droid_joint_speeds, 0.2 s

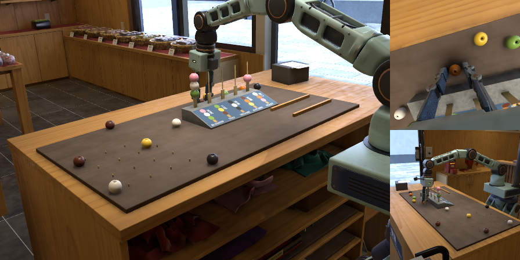R joints 2 61 -1 45 2 66 -6, 747 -33 41, 14 0 -99, 4 -100 0, 41. Torso joints 300. Base. Camera -357 881 468, 73 -58 -35, -63 -77 -5

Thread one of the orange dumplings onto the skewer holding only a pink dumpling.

[0.00, 0.06, 0.00, -0.12, 0.00, 0.10, 0.00, 0.83, 0.000, 0.000, 0.000, 0.00]
